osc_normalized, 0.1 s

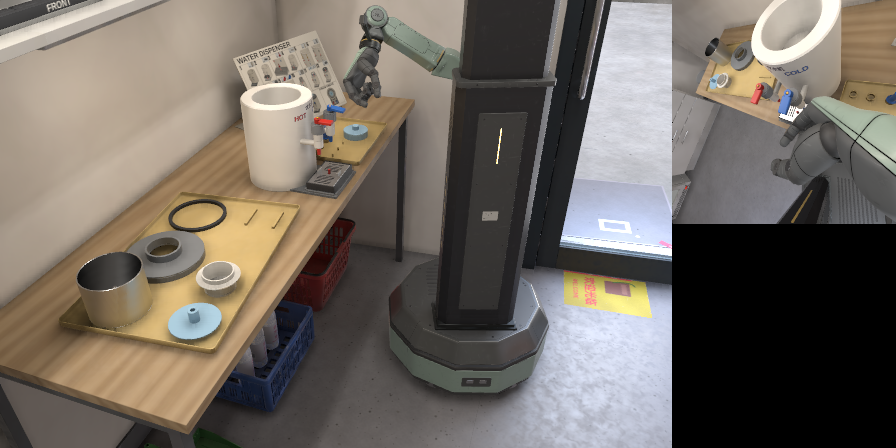R -61 359 1051, -80 -40 -45, -4 78 -62, 13, tips 19 33 148, 21 79 150, 8 52 89, -13 48 79. Base. Camera -1681 362 1683, 83 6 -55, 4 -100 -4

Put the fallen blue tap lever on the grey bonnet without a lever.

[0.015, -0.006, -0.007, -0.063, 0.029, -0.073, 0.78, 0.000, 0.000, 0.000, 0.000, 0.000, 0.000, 0.000, 0.000, 0.000, 0.000, 0.000, 0.000, 0.000, 0.000, 0.000]
